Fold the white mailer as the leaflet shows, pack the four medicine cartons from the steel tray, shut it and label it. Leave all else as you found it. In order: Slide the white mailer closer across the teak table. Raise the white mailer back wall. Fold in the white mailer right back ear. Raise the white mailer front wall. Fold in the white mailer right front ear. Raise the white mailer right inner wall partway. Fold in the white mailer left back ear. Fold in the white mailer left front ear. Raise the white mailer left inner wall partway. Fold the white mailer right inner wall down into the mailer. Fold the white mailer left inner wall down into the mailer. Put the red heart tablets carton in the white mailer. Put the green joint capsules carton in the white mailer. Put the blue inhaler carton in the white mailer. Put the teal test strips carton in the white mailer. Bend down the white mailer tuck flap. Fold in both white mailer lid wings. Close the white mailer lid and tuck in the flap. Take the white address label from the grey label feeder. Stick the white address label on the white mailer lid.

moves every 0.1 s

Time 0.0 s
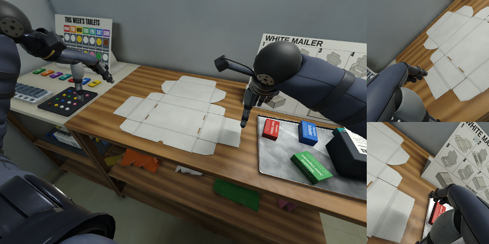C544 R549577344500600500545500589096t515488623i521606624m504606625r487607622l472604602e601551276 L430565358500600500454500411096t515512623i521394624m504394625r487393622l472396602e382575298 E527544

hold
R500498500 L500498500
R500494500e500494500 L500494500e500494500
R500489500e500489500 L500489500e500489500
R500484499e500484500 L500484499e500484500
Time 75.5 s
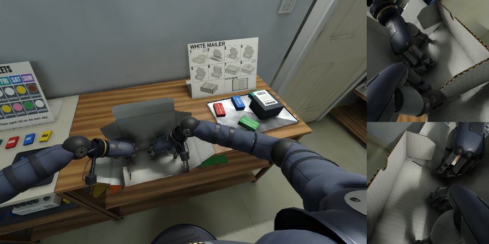C550 R478655332499600500400499498077t515500624i521592625m505592625r487593622l472594607e577605310 L443648328495597522406503466000t515459624i520447626m504448624r487450622l472451609e373585251 E486550

R500508508 L495507509
R498508515 L493507516
R497507523 L491507523498499500500
R496507526 L491507527
R496507524 L491507525t503471485i499523489l501501499
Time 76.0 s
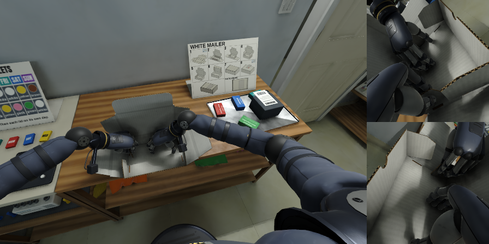C550 R476655340499600500400499498076t518501624i521592625m504593625r487593622l472594607e573604312 L441648337495598521406503466000t516459624i520447626m504448624r487450622l472452609e376586256 E486550

R498507519t497501500 L493506519
R500506511 L495506510
L496506505
hold
hold
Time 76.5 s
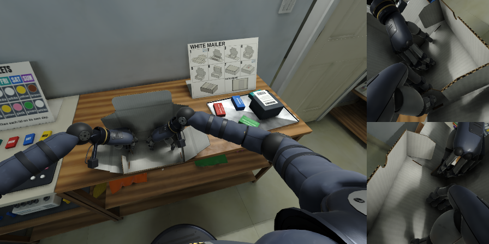C550 R475655343499600500400499498076t519501624i521592625m504593625r487593622l472594607e571603313 L440648340495598521406503466000t516459624i521447626m504448624r487451622l473452609e378586259 E486550

R502508503 L494504497504504503500t502472486
R502509503 L491502493509509505500e491494488
R502511502 L493503493512509506500r501506497
L496503496515508507500
L497503497516506506500t502472486r502508496l503503499
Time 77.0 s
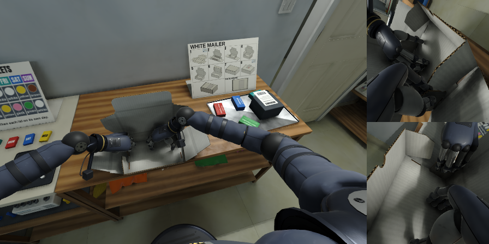C550 R475655343499600500400499499077t519500624i521592625m505592625r487593622l472594607e571603313 L438649337490590542402499480000t516459624i521447626m504447625r487449622l472450609e375585253 E486550

L498504498516505506500
L498505499516504505500
L497506500515503504500
L498506501510501503500i498521490r501506497l499500500
hold
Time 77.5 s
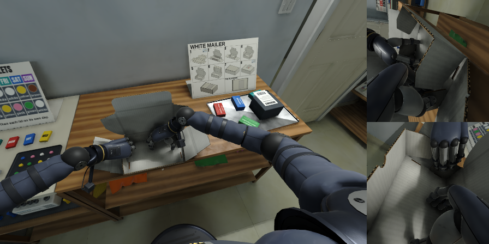C550 R475655344499600500400499499077t519500624i521592625m504592625r487593622l472594607e571604314 L437649337487577563401496484000t516460624i521448626m504448624r487450622l473453609e373587246 E486550

hold
hold
R504498498t496509501i500492500m500495500r500491500l500491502
R505484494t497521500i500486500m500491500r500495500l500495502
R504464491t500531497i500482499m500489499e514488506
